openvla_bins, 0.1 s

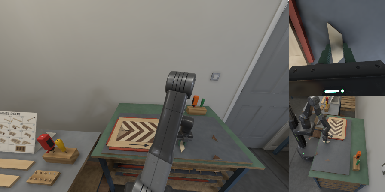R 289 372 754, 0 88 47, 100 3 -6, 30. Base. Camera 1517, 0 -88 -47

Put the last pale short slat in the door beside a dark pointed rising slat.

128 125 126 128 128 128 1 128 128 128
